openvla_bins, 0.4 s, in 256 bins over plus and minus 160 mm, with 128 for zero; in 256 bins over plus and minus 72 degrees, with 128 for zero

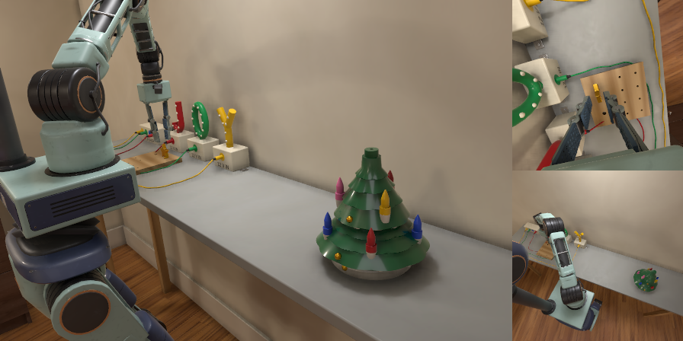R -330 -126 1481, 9 94 32, -78 27 -57, 30. Base. Camera 438, -8 -94 -32

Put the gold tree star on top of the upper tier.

128 140 132 128 128 128 55 128 128 128
